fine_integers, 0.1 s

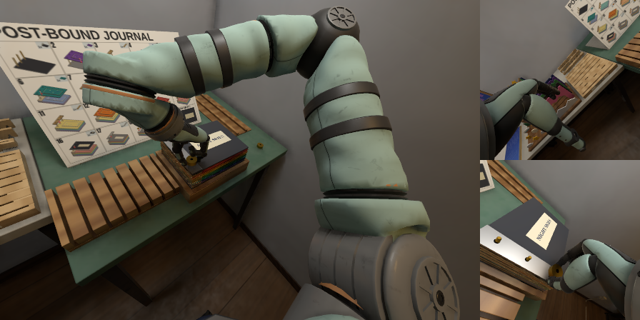R 459 -217 117, -1 0 -100, -20 -98 0, 10, tips 12 24 104, 13 55 105, 6 36 57. L 431 271 233, 0 0 -100, -100 0 0, 81, tips 13 10 103, 18 -89 104, 3 -90 105. Base. Head -44 32. Camera 223 -61 412, 41 -60 -69, -66 -72 22
45938,-21686,11714,31242,-3196,-80,975,1155,2355,10401,1271,5534,10519,573,3648,5685,43087,27138,23282,22203,-22187,25,8060,1269,1033,10331,1783,-8904,10426,344,-8953,10525,0,0,0,-7720,5498

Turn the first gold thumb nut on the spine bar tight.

45991,-21702,11680,29725,-10143,-95,0,1402,3592,10119,1394,4347,10125,571,3647,5539,43071,27107,23297,22207,-22196,24,8060,1268,1031,10332,1784,-8903,10426,344,-8953,10525,-14,2,2,-7717,5499
